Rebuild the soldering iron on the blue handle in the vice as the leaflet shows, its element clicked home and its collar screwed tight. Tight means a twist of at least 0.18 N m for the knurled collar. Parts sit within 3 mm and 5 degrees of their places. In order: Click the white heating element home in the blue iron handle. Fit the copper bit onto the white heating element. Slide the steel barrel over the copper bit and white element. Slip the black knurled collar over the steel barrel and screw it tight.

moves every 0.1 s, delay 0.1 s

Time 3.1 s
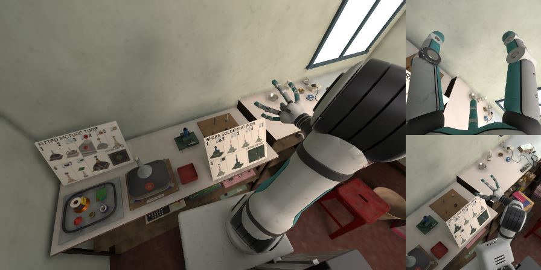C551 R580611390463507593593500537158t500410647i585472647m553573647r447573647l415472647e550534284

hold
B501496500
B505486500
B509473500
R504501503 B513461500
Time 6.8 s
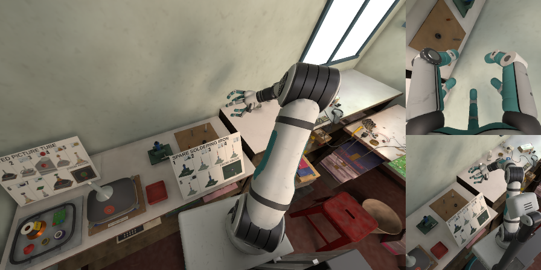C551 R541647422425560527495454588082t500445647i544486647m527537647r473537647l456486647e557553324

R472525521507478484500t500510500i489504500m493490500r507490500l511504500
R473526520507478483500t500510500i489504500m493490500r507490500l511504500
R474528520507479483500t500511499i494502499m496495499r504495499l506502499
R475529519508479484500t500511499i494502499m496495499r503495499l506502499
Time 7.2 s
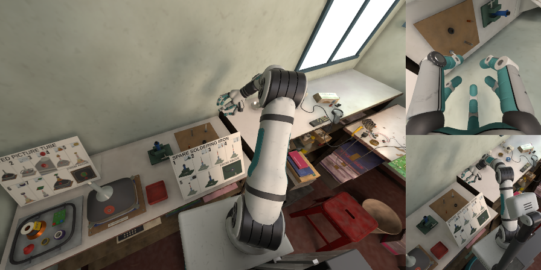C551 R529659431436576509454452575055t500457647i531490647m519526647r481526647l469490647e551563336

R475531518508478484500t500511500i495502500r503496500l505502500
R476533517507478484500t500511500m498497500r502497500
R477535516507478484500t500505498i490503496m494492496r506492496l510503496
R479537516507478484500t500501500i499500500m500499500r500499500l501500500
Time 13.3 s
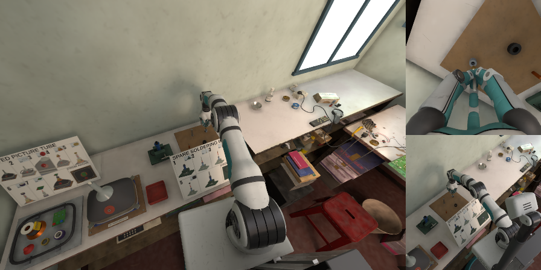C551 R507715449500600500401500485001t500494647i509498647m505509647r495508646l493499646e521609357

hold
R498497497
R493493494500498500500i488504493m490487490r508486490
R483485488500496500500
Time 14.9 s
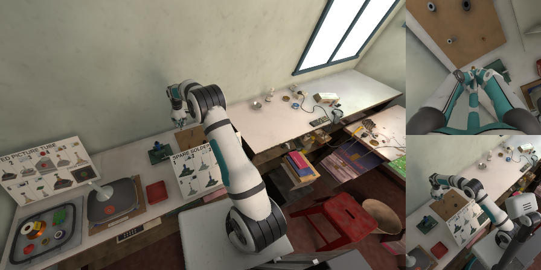C551 R463686421502600500411502454001t500494647i509499647m505509648r495508645l493499646e501576339

R463494475499493500500
R464497475499493500500t500515490i488504492r510483487
R464499475499493500500
R465502475499494500500
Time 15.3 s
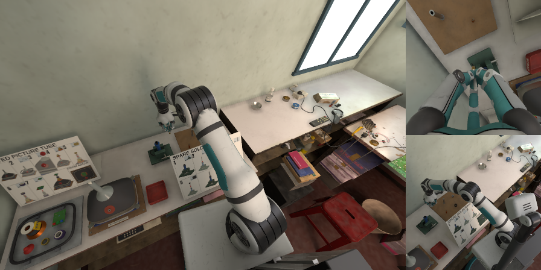C551 R446683410503600499417502444001t500495646i509499647m505509648r495508645l493499646e494575334

R467504476500494500500
R472503480500494500500t501513492i489503493m490489491r509485489l515506489
R477502484500495500500t501511493i491502495m492491493r508487491l512506491
R486501490t501511493m491490492
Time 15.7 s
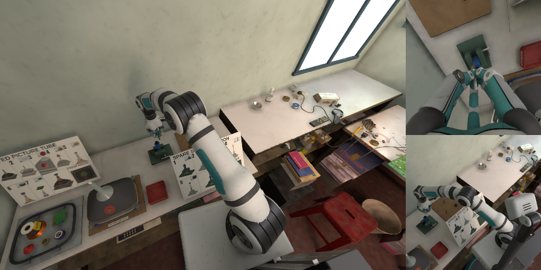C551 R431685401504600499422502437001t500495646i509499647m505509648r496508645l493500646e487577331

R494500494t501511493m490489492
Rt501511493i490502494
hold
hold
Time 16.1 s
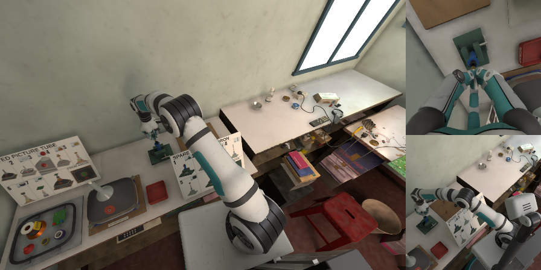C551 R426685398504600499424502435002t500495646i510499647m506510648r496509646l493500646e484578329

hold
hold
R501499500499500500500
R502499500498500500500
R503500501497500499500
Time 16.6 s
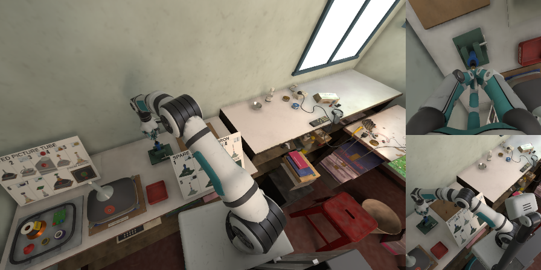C551 R426685398504600497424501435002t500495646i510499647m506510648r496509646l493500646e484578330

R503500501497500499500
R502501501497500499500
R501502500
R501502499
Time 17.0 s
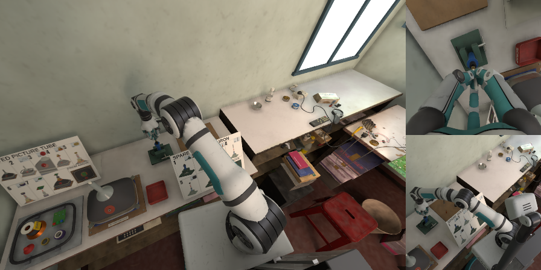C551 R427686399505600493424500435002t500495646i510499647m506510648r496509646l493500646e484581331

R501503499
R502504499
R502504499
R501502499
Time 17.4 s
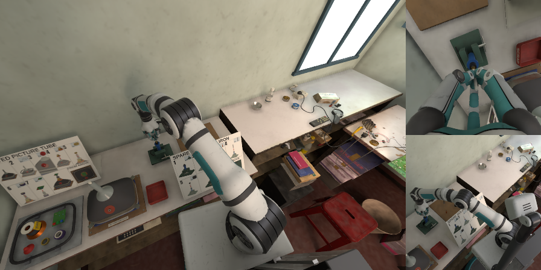C551 R427688399505600493424500435002t500495646i509499647m506510648r496509646l493500646e484583332

R501500499
hold
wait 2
R501500500t501511493r508486490l512506491
R501502500t501511493
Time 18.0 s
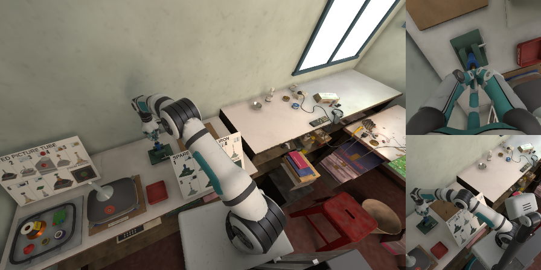C551 R427689399505600493424500435002t500495646i509499647m506510648r496509646l493500646e483583332

R502504499t501511493
R502504499t501511493
R501504499t501511493
R501504499t501511494
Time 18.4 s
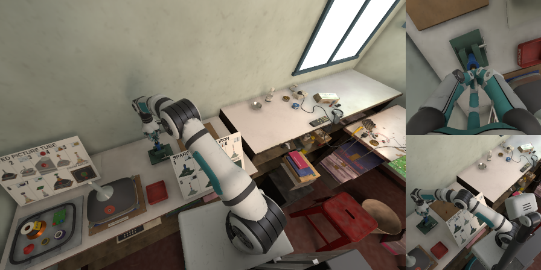C551 R427691399505600493424500435002t500495646i510499647m506510648r496509646l493500646e483584332

R501505499t501511493m489489491r508485489l513507490
R501506499t501513492i488504493m488488490r509484488l514507489
R502508499t502514491i487504492m487486489r510482487l516508488
R502509499t502515490i486505491m487487489r511482485l516508487
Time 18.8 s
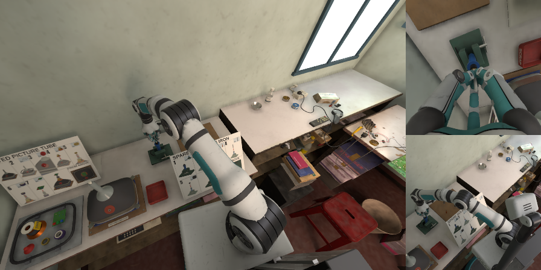C551 R426691399505600493424500435001t500495646i509499647m506510648r496509645l493500645e483585333

Rt502515490
Rt500513492i481504487m488482486r508485490l516503489
R501505499
R501503499
R502501499
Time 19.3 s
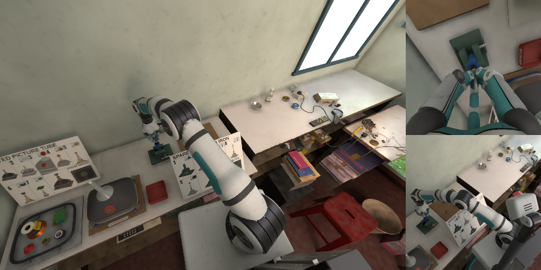C551 R426692400505600493424499435001t500495646i509498647m506509648r496509645l493500645e482586334

R502498499
R502497499
R501496499
hold
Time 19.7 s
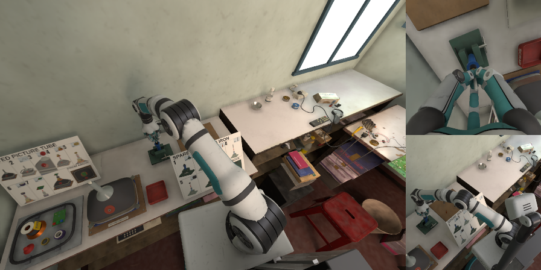C551 R427691399505600493424500435001t500494647i509498647m506509647r496508645l493500645e483585333

R501496499
hold
R501496500
hold
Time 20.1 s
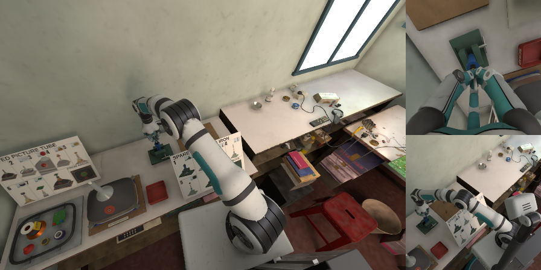C551 R427691399505600493424500435001t500494647i509498647m506509647r496508645l493499645e483584332

hold
R501497500500501500500t500507496i490503494m494491494r505492495l509502495
R501497500500502500500t500499500i500501500m500499500r500499500l501500500
R501498499500503501500i501500500m500501500r500501500l499500500
R501499499500503501500
R502500499500503500500t500500499i500500499m500501499r499501499l499500499
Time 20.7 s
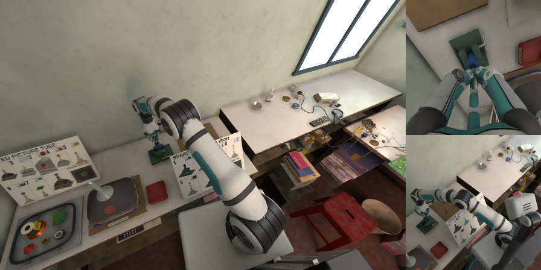C551 R427691399505600493422499437004t500492647i511497648m507510648r496509646l492499646e483584333

Rt500499499i500500499l499500499
R501497499500501500500t500495500i504499499m503503499r496504500l496498500
R501493499t500490500i508497499m505506499r494507501l491497501
R502484499t500488500i510496499m506507499r493509501l488495501
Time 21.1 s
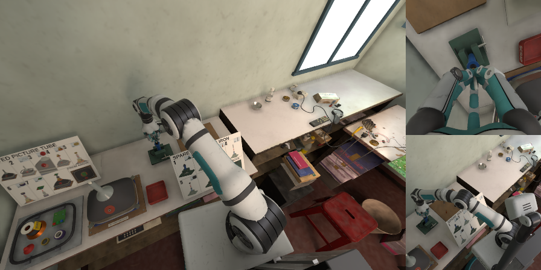C551 R427691399505600493420499440008t500490647i512497647m508511647r494511645l490499645e483584333

R503475499t500488500i511496500m506508500r492509501l487495501
R509469501500501502500t500491500i509497501m505507500r493508501l490495501
R517470503501503504500i505498501m503504500r495505500l495497500
R532481506501506507500r498501500
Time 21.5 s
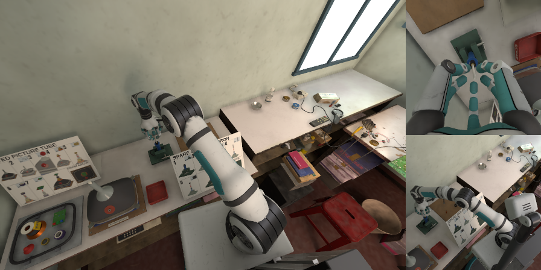C551 R428682399503600493420498441033t500476647i523493646m514520647r486521646l477493646e486578331

R545496508501508511500r500499500l499500500
R549510510501509513500
R546520509501509513500r501499500
R541528508501509512500
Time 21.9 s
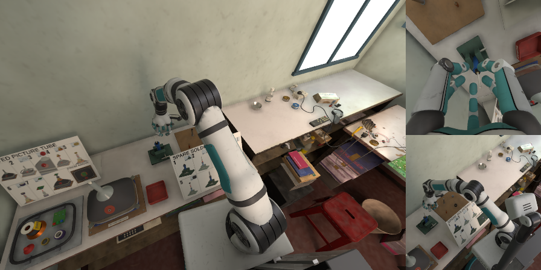C551 R444679403488599496415487450037t500474647i525492647m516521646r484522646l475492646e498566330

R537531507501508512500
R536533507500508512500
R536534507500508512500
R536534506500508512500
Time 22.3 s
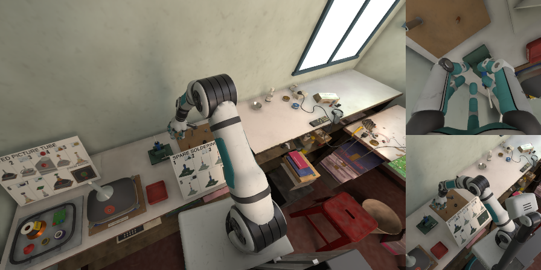C551 R460693406469595499413472461037t500474647i525492647m516521646r484522646l475492646e509566335

R535532506499508512500
R530528506499507511500
R524523504499505509500
R515514502500503505500
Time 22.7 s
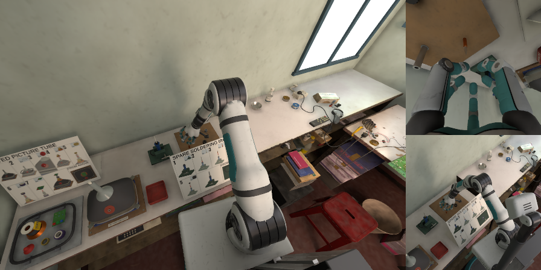C551 R474707409453588503415456471037t500474647i525492647m516521646r484522646l475492646e518573343

R508506501500501503500
hold
hold
hold
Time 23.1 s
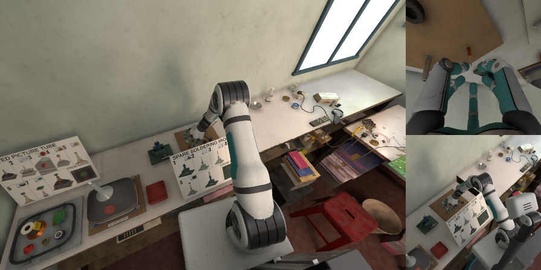C551 R478711410448586503417451473037t500474647i525492647m516521646r484522646l475492646e521577346

hold
R501499499
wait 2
R501500499
R500503499
R500508500
R499512500
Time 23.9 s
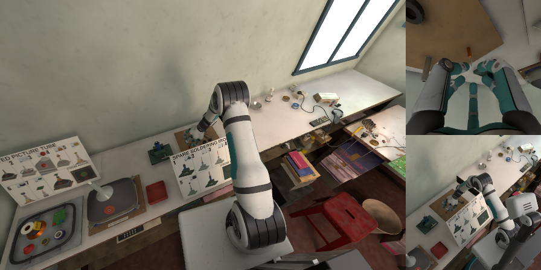C551 R478712410448586503417451473037t500474647i525492647m516521646r484522646l475492646e521577347

R499516500
R499517500
R499518499
R498517500
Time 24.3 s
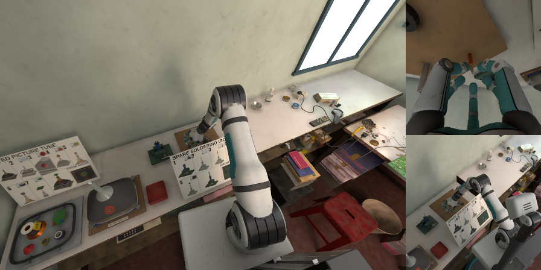C551 R477719410448586503417451473037t500474647i525492647m516521646r484522646l475492646e520582349

R499515500
R500512499
R500506500
R500502500
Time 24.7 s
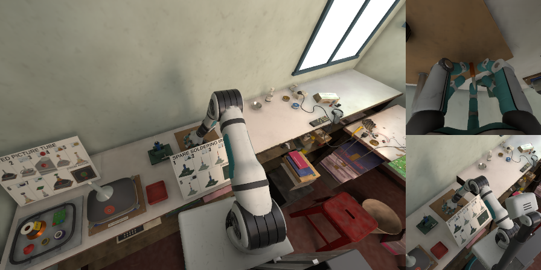C551 R476726410448586503417451473037t500474647i525492647m516521646r484522646l475492646e520588351

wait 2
R501499499
hold
Rt500502500i498500500m499499500r501499500l501500500
Rt500505500i495502500m497496500r503496500l505501500
Rt500508500i492503500m495493500r505494500l508502500
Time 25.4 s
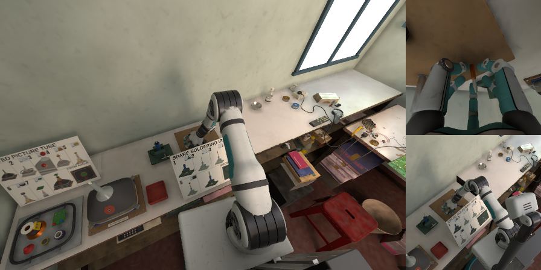C551 R476727410448586503417451473036t500474647i525492647m515521646r485521646l475492646e519589352

Rt500510500i490503500m494492500r506492500l510503500
Rt500511500i489503500m493491500r507491500l511504500
Rt500505500i494502500m497496500r503495500l505502500
Rt500503500i495502500m497495500r503495500l505502500
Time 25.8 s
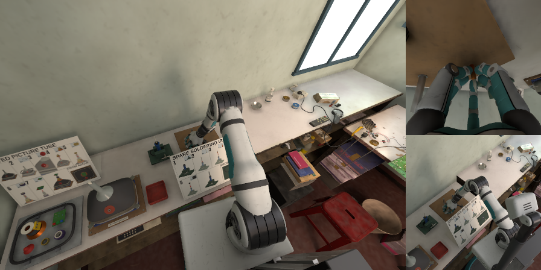C551 R476727410448586503417451473016t500485647i515495647m510513647r490514647l485495647e519589352

R500499499t500503498i496501497m498497498r502497498l503501498
Rt500507496i492502494m495493495r505494495l507502495
Rt500508495i490503493m495493494r506493494l508503494
Ri490503494m495493495l508502495
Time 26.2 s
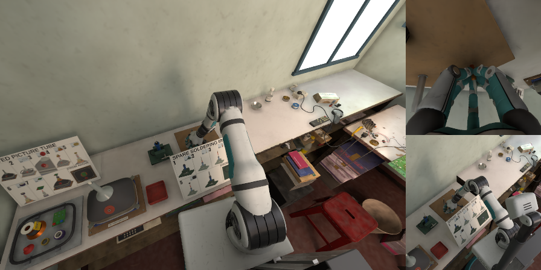C551 R476727410449586503417451473009t500487647i512496647m507510646r492510646l489497646e519589352

R500497499t500508496r506494495
R500495499
R500491499i489502495
R500487499
